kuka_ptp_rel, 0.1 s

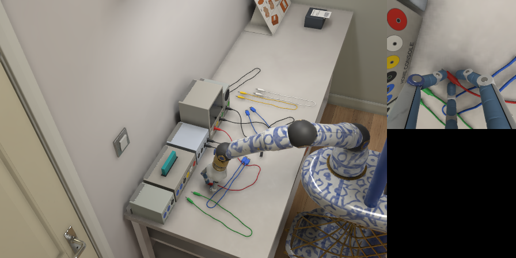R joints -60 53 -43 93 -138 -36 4, 568 253 837, 28 -1 -96, -96 5 -28, 20, tips 0 -18 146, 16 9 146, -16 9 146. Torso joints 513. Base. Camera 68 1230 2287, 35 -61 -71, -90 -43 -8

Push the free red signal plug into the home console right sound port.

GRIP(22.0)
SET_thumb({thumb_x 0.0, thumb_y 0.5, thumb_z 1.1})
